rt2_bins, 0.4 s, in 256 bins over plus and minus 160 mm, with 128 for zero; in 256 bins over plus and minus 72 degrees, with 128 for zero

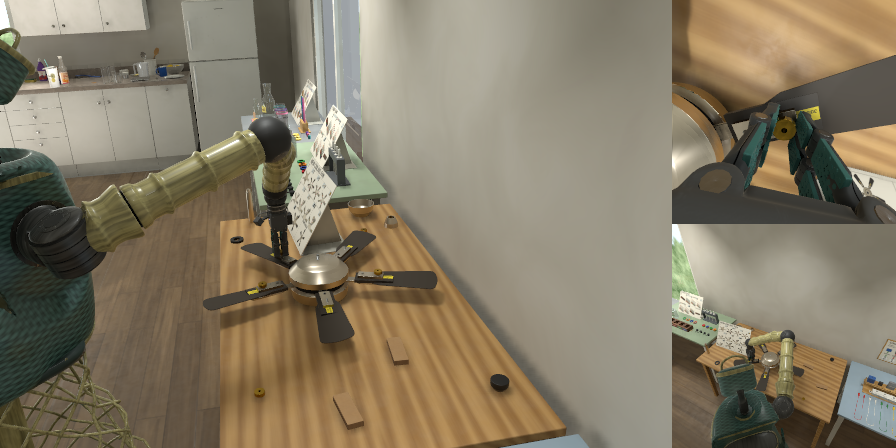R 837 -143 862, 0 0 -100, 65 76 0, 23. Base. Camera -517 -1375 1708, 75 54 -39, 58 -82 -4

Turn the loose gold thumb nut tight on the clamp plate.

0 128 128 128 128 128 61 222 128 128 128
